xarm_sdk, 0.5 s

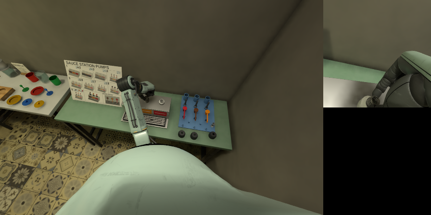R 661 13 157, 1 0 -100, 66 -75 0, 6, tips 19 39 149, 21 74 150, 8 53 78, -13 51 69. Base. Head -8 56. Camera 100 -10 845, 55 -8 -83, -14 -99 0
arm.set_servo_cartesian([660.6, 13.4, 156.7, 180.0, -0.5, 41.5])
arm.set_gripper_position(41)
arm.move_thumb(19.3, 39.2, 148.5)
arm.move_index(21.1, 74.3, 150.1)
arm.move_middle(8.3, 53.5, 77.6)
arm.move_ring(-13.3, 50.5, 68.7)
base.move(0.0, 0.0, 0.0)
head.move(-8.1, 56.0)

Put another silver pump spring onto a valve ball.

arm.set_gripper_position(71)
arm.move_thumb(19.2, 36.5, 148.5)
arm.move_index(20.1, 77.0, 150.0)
arm.move_middle(8.3, 53.5, 77.5)
arm.move_ring(-13.3, 50.6, 68.6)
base.move(0.1, 0.0, 0.0)
